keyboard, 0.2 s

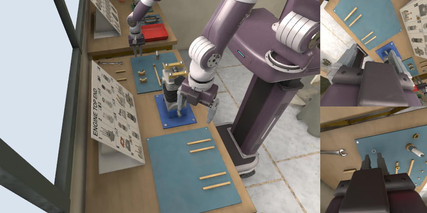R -156 732 1099, 0 100 0, 98 0 21, 22. L 104 505 421, 0 100 0, -83 0 56, 94. Base. Camera 787, -2 75 66, 100 2 0

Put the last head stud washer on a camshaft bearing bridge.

R> f2
